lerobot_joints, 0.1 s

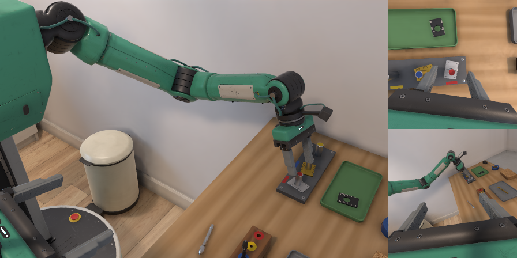R joints 49 30 -26 104 -73 73 -24, 579 -70 326, -1 96 -27, 97 -5 -22, 110. L joints 36 45 -14 85 -131 89 -1, 689 486 83, 40 -6 -91, -15 -99 0, 62. Torso joints 556. Camera 930 -229 734, -51 61 -61, 77 64 0
{"right_j1.pos": 49.0, "right_j2.pos": 30.0, "right_j3.pos": -25.7, "right_j4.pos": 103.9, "right_j5.pos": -73.4, "right_j6.pos": 73.4, "right_j7.pos": -24.1, "right_grip.pos": 100, "left_j1.pos": 36.2, "left_j2.pos": 44.6, "left_j3.pos": -14.2, "left_j4.pos": 85.4, "left_j5.pos": -130.6, "left_j6.pos": 88.8, "left_j7.pos": -1.4, "left_grip.pos": 56, "t1.pos": 556.3}

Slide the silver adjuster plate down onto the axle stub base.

{"right_j1.pos": 49.1, "right_j2.pos": 30.0, "right_j3.pos": -25.8, "right_j4.pos": 103.8, "right_j5.pos": -73.4, "right_j6.pos": 73.5, "right_j7.pos": -24.0, "right_grip.pos": 100, "left_j1.pos": 30.6, "left_j2.pos": 46.9, "left_j3.pos": -8.1, "left_j4.pos": 92.9, "left_j5.pos": -128.9, "left_j6.pos": 85.3, "left_j7.pos": -0.2, "left_grip.pos": 80, "t1.pos": 555.3}
